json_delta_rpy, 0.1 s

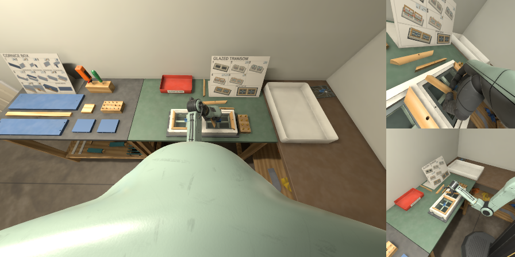R 578 -130 80, 3 -5 -100, 33 -94 6, 5, tips 23 37 129, 24 69 131, 8 53 78, -14 51 69. Base. Head 0 62. Camera 95 0 838, 47 0 -88, 0 -100 0

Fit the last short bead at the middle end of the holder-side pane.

{"arm": {"position": {"x": -0.2, "y": -0.7, "z": -1.3}, "rotation": {"roll": -0.5, "pitch": 0.2, "yaw": -0.2}, "grip": 0.01, "index": {"index_x": -0.5, "index_y": 1.0, "index_z": 0.4}}}
